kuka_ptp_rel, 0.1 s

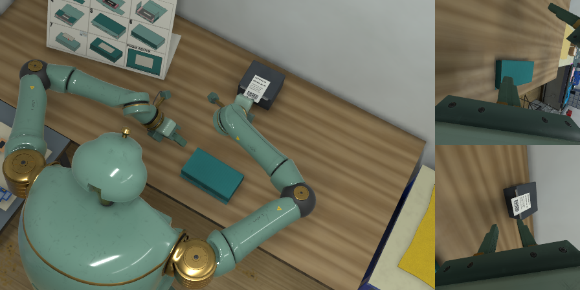R joints 100 34 -91 104 -157 90 -41, 631 -130 136, 64 1 -76, 76 0 64, 40. L joints 95 37 -92 119 -118 55 60, 457 -7 101, 14 -63 -76, -23 -77 59, 0. Torso joints 239. Base. Camera -248 -385 1748, 41 15 -90, 46 -88 6

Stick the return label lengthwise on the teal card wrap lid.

R: PTP_REL {A1 0.86, A2 -2.04, A3 -2.52, A4 -4.19, A5 1.05, A6 -4.24, A7 1.75}
L: PTP_REL {A1 0.01, A2 0.03, A3 0.01, A4 0.00, A5 0.05, A6 -0.01, A7 -0.05}
